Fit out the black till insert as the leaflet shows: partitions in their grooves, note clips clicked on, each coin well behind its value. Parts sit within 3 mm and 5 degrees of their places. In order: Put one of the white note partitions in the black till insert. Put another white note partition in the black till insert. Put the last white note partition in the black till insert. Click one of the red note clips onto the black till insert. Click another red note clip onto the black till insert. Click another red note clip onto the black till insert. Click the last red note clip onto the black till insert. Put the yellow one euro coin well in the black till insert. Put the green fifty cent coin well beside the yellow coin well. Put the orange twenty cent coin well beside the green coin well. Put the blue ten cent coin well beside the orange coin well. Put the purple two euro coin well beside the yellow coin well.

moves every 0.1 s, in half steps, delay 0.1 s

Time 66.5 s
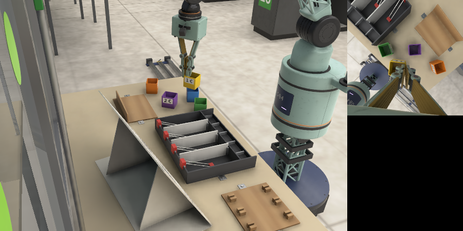C532 R517651580499600502415498553002e586472599

R547502395495524497500
R547500395495524497500
R546500394495524497500
R546500394495524497500
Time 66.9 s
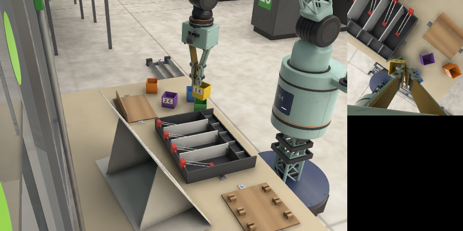C532 R527652559499600502426498567002e591472587

R546502394495524497500
R544502394495524497500
R544502394495524497500
R546502394495524497500
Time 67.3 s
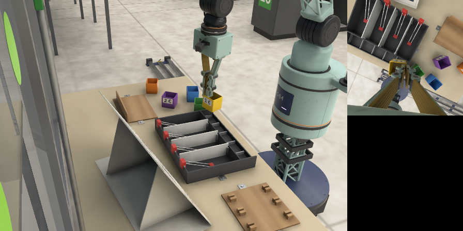C532 R535651540499600502437498577002e595473576

R548502393495524497500
R546500394495524497500
R545502396496524499500
R544504399496522499500
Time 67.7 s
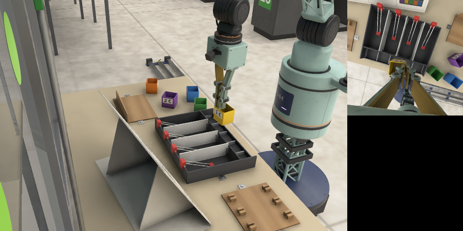C532 R546651515499600502453498588002e600475564

R534518421495516497500
R523526448497510497500
R509522476495506497500
hold
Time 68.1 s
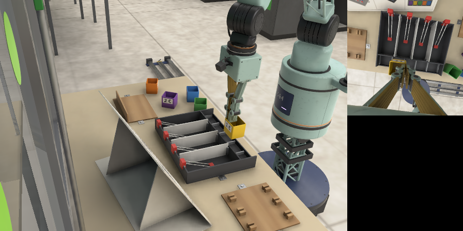C532 R553654499499600502464498593002e603478554

R500500500
R500500500
R500504500
R500520500
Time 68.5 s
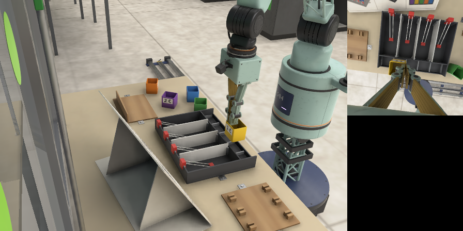C532 R553655498500600500465500594002e602479554

R499536498
R497544497
R497538499
R497534499
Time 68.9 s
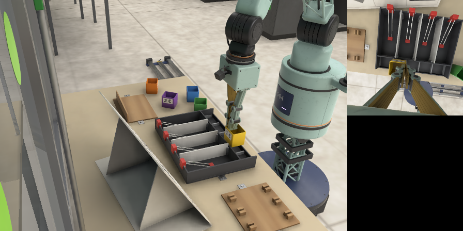C532 R553661497500600501465500594002e599482550

R498530501
R498528501
R500526500
R500516500
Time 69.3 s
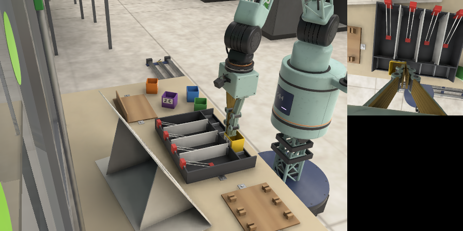C532 R553668497500600500465500594002e596485547

hold
hold
R500504500500500500512
hold
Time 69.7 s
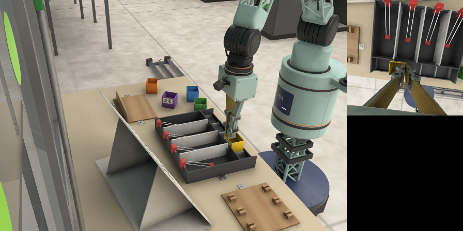C532 R553670498500600500465500594002e595486546

hold
R500500500
R500494500
R500472500
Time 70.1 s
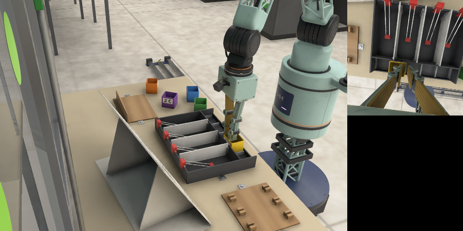C532 R553670498500600500465500594018e595486546

R497448505500500500506
R489436531500506500500
R481446561500512500500
R473468589500516500500
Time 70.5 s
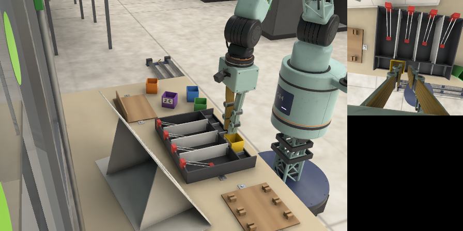C532 R552661500500600500467500594024e599481552

R468488599500520500500
R466502605502522499500
R466502606504520499500
R466502606504520499500
